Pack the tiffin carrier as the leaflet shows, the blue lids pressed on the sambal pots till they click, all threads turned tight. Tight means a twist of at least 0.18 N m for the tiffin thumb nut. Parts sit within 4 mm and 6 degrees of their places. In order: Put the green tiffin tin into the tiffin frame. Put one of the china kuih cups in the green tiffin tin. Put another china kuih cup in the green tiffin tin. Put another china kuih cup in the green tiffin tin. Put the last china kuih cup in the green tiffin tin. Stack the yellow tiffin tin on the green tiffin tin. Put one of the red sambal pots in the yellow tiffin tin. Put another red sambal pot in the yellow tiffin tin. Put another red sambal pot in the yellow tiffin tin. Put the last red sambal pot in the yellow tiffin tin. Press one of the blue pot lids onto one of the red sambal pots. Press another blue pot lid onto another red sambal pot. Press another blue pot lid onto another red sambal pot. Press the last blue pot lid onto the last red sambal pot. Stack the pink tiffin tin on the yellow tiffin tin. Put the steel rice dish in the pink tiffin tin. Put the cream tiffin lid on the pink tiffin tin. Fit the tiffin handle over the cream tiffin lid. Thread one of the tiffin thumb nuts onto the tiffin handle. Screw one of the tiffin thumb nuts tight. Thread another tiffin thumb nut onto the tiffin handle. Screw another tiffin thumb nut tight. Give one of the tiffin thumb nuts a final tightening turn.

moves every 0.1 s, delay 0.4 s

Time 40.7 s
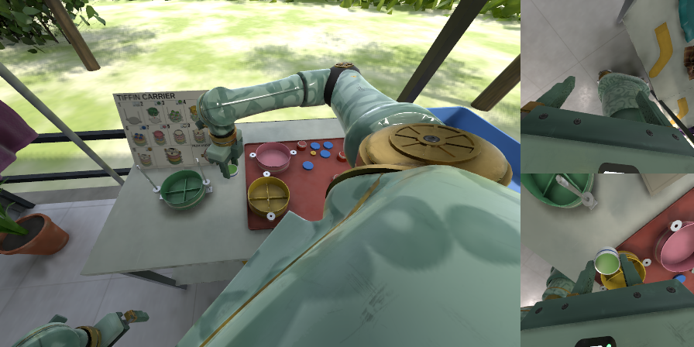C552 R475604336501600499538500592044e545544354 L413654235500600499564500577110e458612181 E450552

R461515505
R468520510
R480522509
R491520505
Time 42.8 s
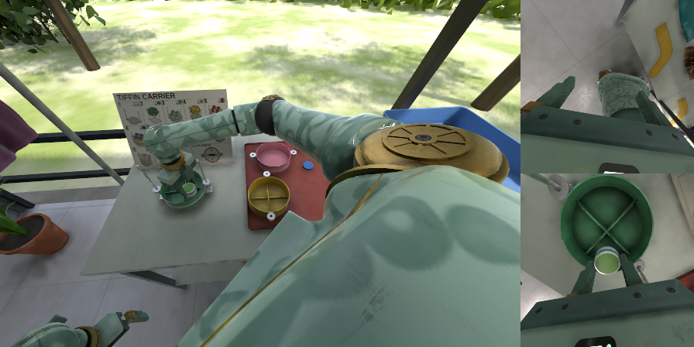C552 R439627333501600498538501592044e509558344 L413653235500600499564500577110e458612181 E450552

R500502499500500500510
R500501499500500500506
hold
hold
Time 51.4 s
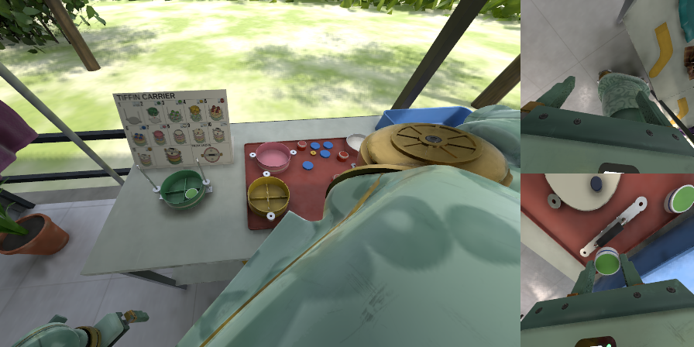C552 R643616340501600499538501593044e617523284 L413653235500600499564500577110e457612181 E450552

R443499508
R443498507
R444497506e492492521
R444497506e492496523
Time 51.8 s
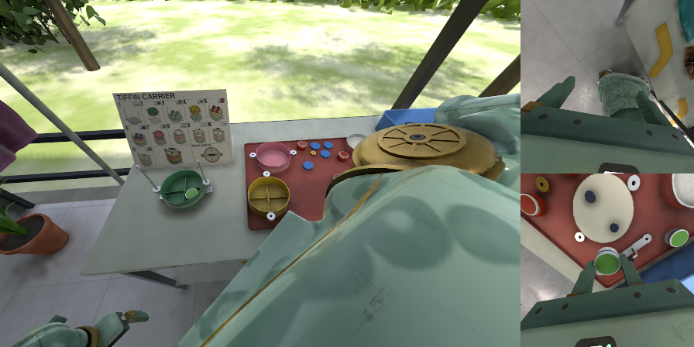C552 R621612344500600499538501592044e615513287 L413653235500600499564500577110e457612181 E450552

R444497506e491498525
R443496506e490501527
R445496505e490504527
R444495504e489508529
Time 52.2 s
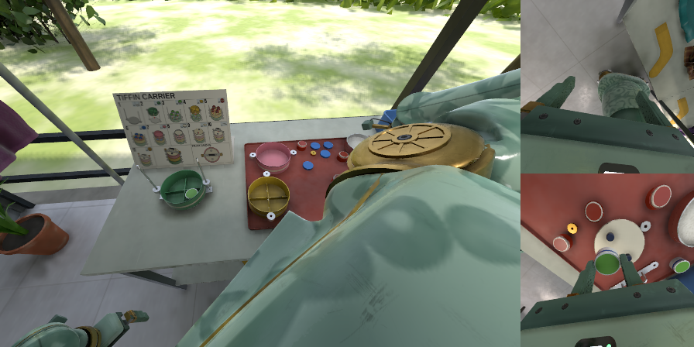C552 R596612347500600499538501592044e611508296 L413653235500600499564500577110e458612181 E450552

R445495504e488512530
R444495504e486516532
R445495505e485521532
R444495504
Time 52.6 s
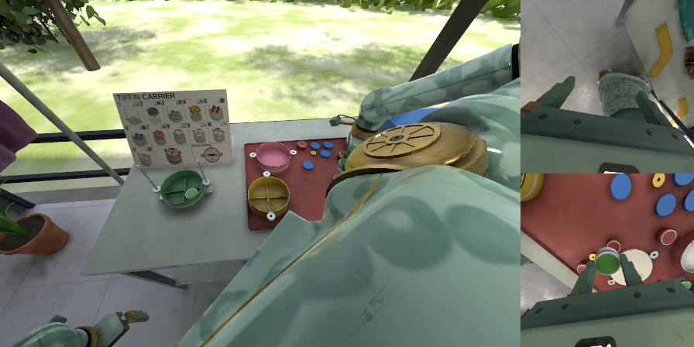C552 R572611349500600499538501592044e607508308 L413653235500600499564500577110e458612181 E450552

R445495504
R444495503
R444495503
R444495504
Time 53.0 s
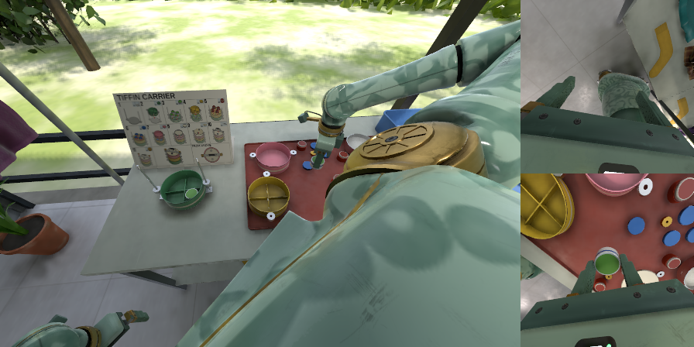C552 R548609351501600499538501593044e601515322 L413654235500600499564500577110e457612181 E450552

R444494504
R444494503
R444494502e451534521
R444495502
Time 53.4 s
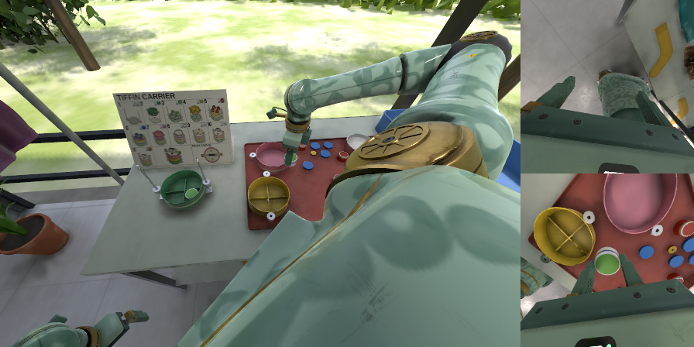C552 R524607353501600498538501593044e591529336 L413653235500600499564500577110e458612181 E450552

R444495502
R445496501
R445496501
R445497500
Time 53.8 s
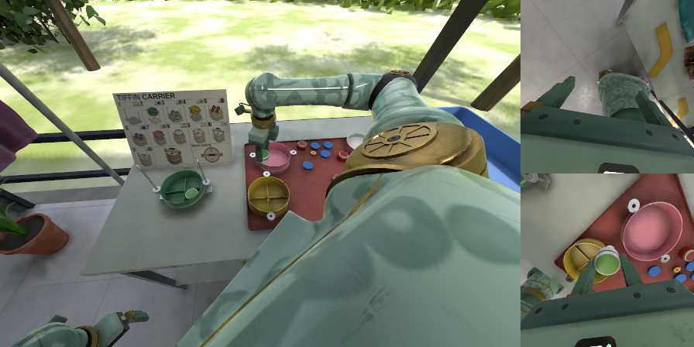C552 R500605354501600498538501593044e572547347 L413654235500600499564500577110e458612181 E450552

R444497500
R445498499
R445499498
R446501496
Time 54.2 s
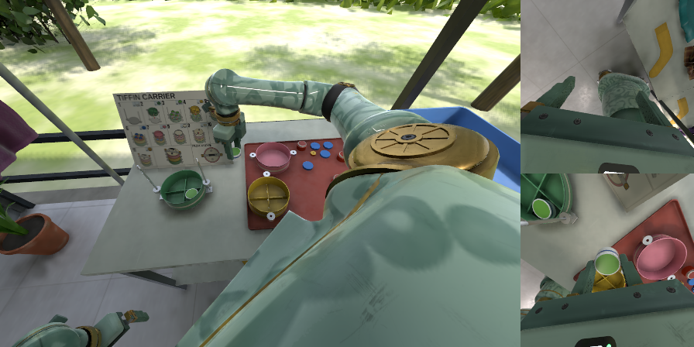C552 R476603355501600498538501593044e548554351 L413654235500600499564500577110e457612180 E450552

R446503493
R449508488
R453513484
R460517483
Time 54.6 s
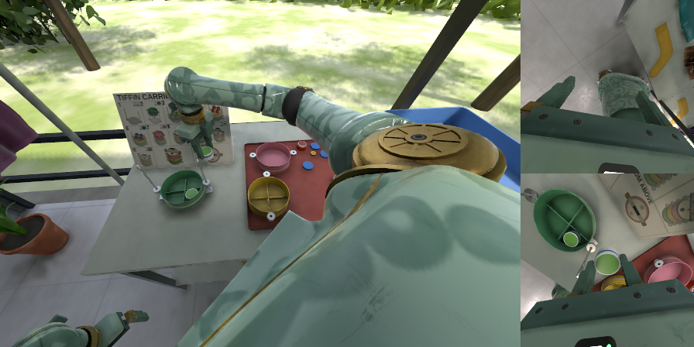C552 R452602355501600498537501593044e523556349 L413654235500600499564500577110e457612180 E450552

R468520485
R482522492
R494522498
R500515501
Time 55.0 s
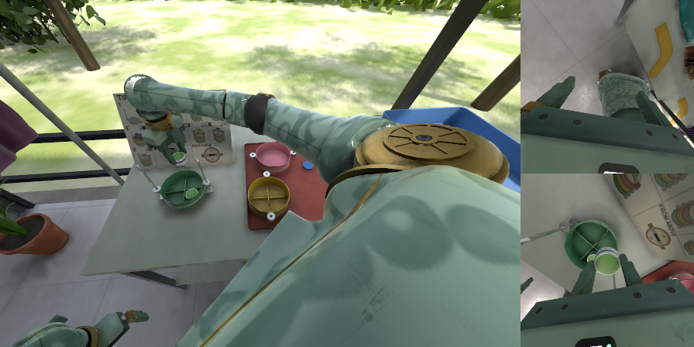C552 R430605350501600498537501593044e501556340 L413654235500600499564500577110e458612181 E450552

hold
hold
hold
R501504500
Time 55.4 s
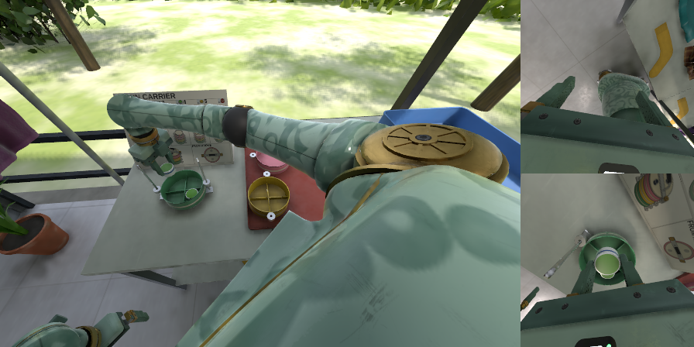C552 R421614346501600499537501593044e491558332 L413654235500600499564500577110e458612181 E450552

R500509500500501501500
R500513500
R500515500
R500520500
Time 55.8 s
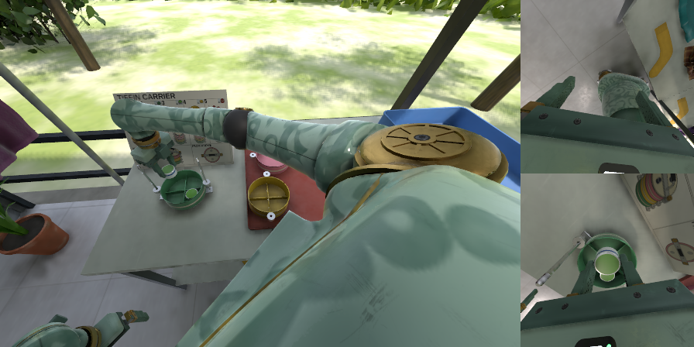C552 R421616346501600499537501593044e491559332 L413654235500600499564500577110e458612181 E450552

R501524500
R501526500
R500525499
R500519500
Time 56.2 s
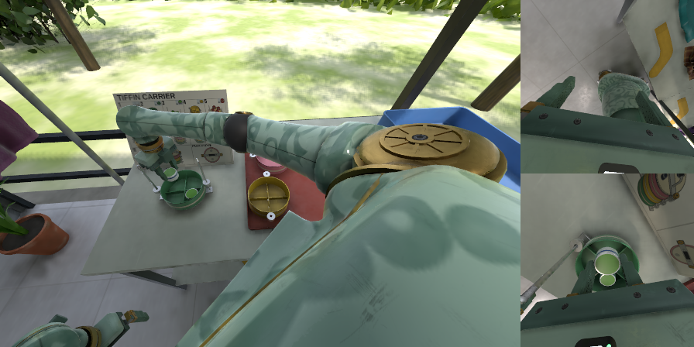C552 R420621346500600499538501592044e491561331 L413654235500600499564500577110e457612181 E450552

R500514500
R500507500
R500502500500500500510
R500500500500500500506
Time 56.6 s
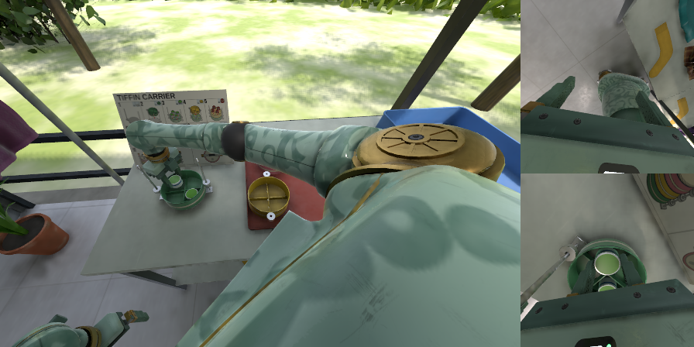C552 R421632346500600499538501592044e490565327 L413654235500600499564500577110e457612180 E450552

hold
hold
hold
hold
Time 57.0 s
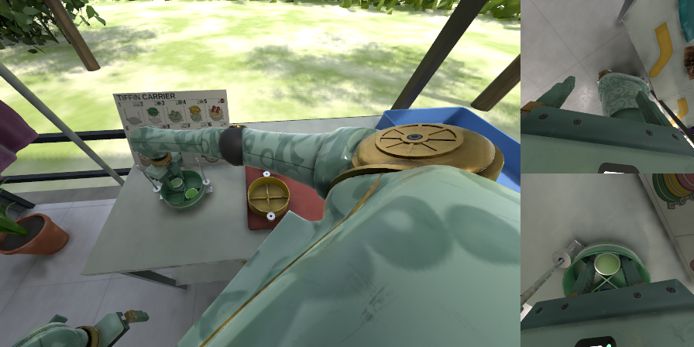C552 R421636346500600499538501592054e488566325 L413654235500600499564500577110e457612181 E450552

hold
R501487499
R502473500500499500500
R510467504500497500500
R520469507500495500500
R533470513500492500500
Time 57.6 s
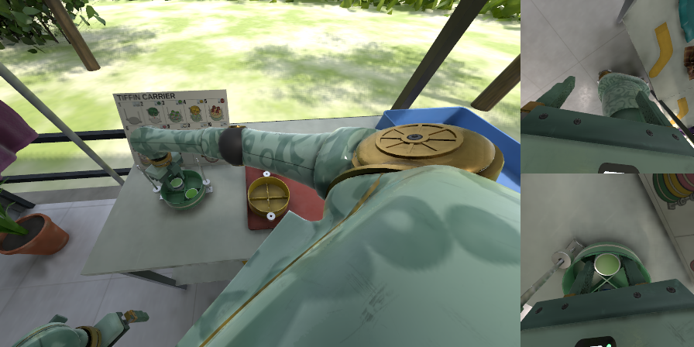C552 R420636346500600499538501592050e488566325 L413654235500600499564500577110e457612181 E450552

R543472517500489499500
R549476518500487499500
R551479518499487499500
R552483517499489499500
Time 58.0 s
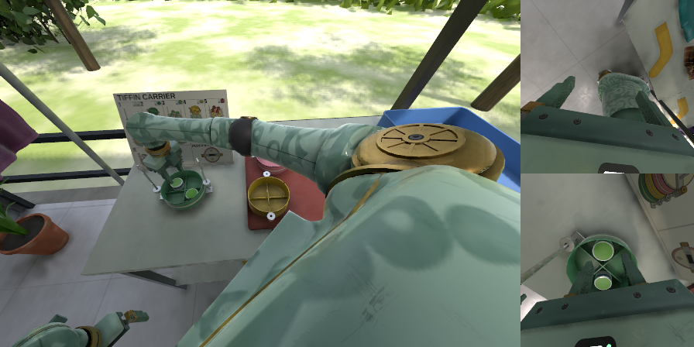C552 R425623347499600499534501594050e496564333 L413654235500600499564500577110e458612181 E450552

R555486515499490499500
R556490513499491499500
R556492512500492499504
R556494511500492499500
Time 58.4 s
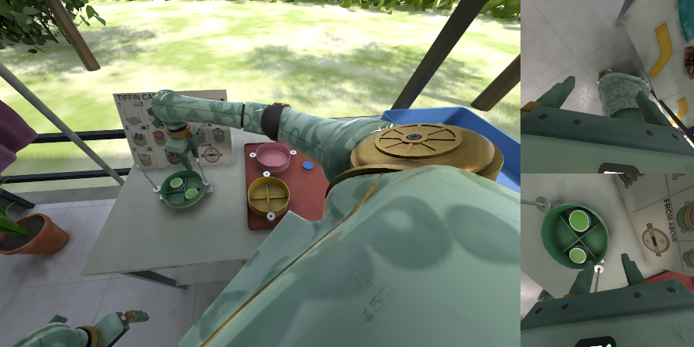C552 R443613355499600499518501598050e516562345 L413654235500600499564500577110e457612181 E450552

R557495510500493499500
R558496509499494499500
R558496509499494499500
R557497509499494500500
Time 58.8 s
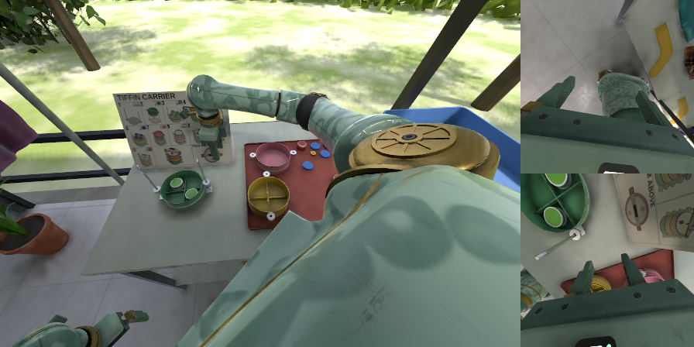C552 R467608361500600499504501600054e538559350 L413654235500600499564500577110e457612180 E450552

R558498509500494500500
R558498508500494499500
R557498507500495499500
R556499507500495499500
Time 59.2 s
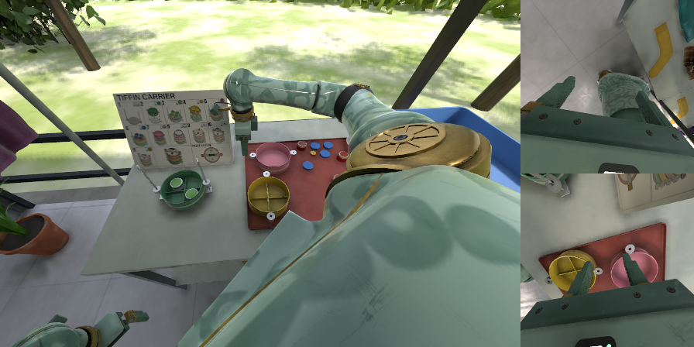C552 R491606365500600499495501600054e561553349 L413654235500600499564500577110e457612181 E450552

R556499507500495500500
R557499507499495500500
R557500506499495499500
R557500506500495499500
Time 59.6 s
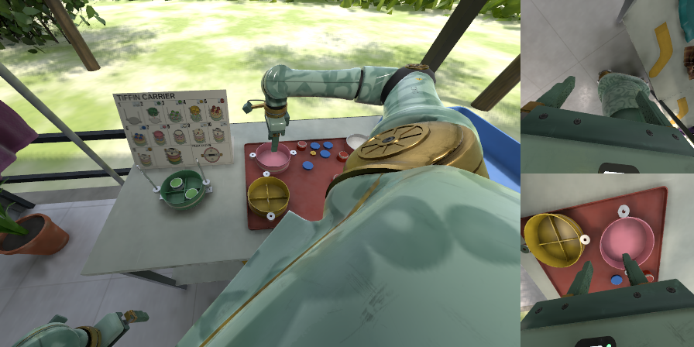C552 R515605368500600499486501599054e582539342 L413654235500600499564500577110e457612181 E450552

R556500507500495500500
R557500507500494500500e514485479
R558501507500494500500
R556502507500494500500
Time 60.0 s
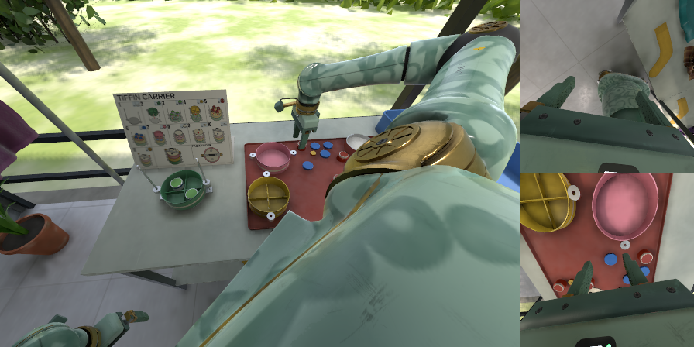C552 R540605371500600499479501598054e594522332 L413654235500600499564500577110e457612181 E450552

R556503506500493499500
R556503506500492499500
R557504507500492499500
R556506507500491499500
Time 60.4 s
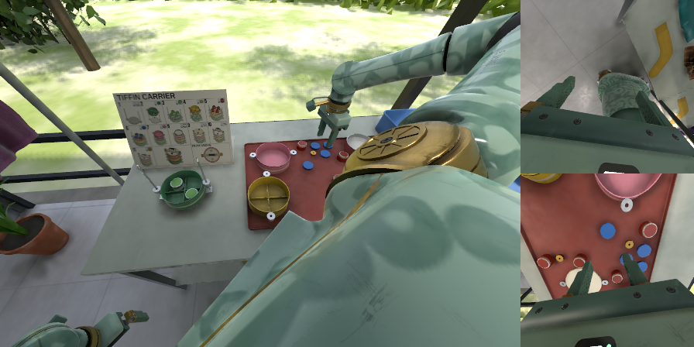C552 R564605374499600499472501596054e600514323 L413653235500600499564500577110e457612181 E450552

R555509507500489499500
R554513506500486500500
R552517506500483500500
R545521506500484499500
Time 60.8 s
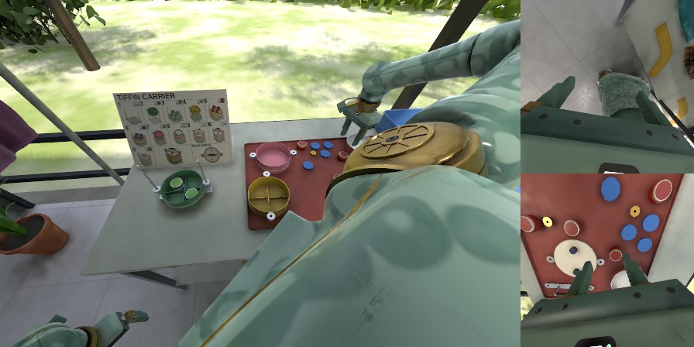C552 R588607377500600499462501592054e603513318 L413653235500600499564500577110e457612181 E450552

R536523505500486499500
R521523504500491499500
R508521502
R501513500
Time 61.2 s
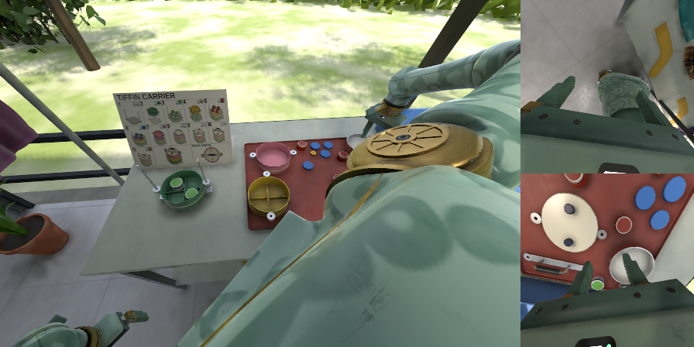C552 R612612380499600499444501583054e605521318 L413653235500600499564500577110e457612181 E450552

hold
hold
hold
hold
